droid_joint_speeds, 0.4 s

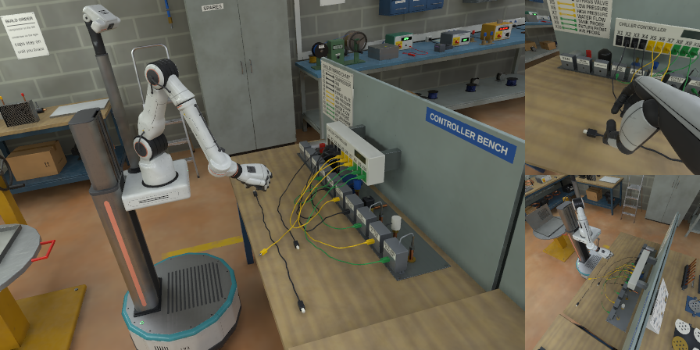R joints 42 22 134 -74 -52 83, 500 -119 82, 12 47 -87, 99 -9 9, 5, tips 24 48 155, 25 86 157, 9 62 105, -14 57 94, -30 56 84. Torso joints 546. Base. Camera 284 -1569 912, 14 87 -47, 97 -22 -11

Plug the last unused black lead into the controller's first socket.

[-0.03, 0.18, -0.21, -0.48, 0.04, 0.17, 0.96, 0.000, 0.000, 0.000, 0.000, 0.000, 0.000, 0.000, 0.000, 0.000, 0.000, 0.000, 0.000, 0.000, 0.000, 0.000, 0.000, 0.000, 0.000, 0.000]
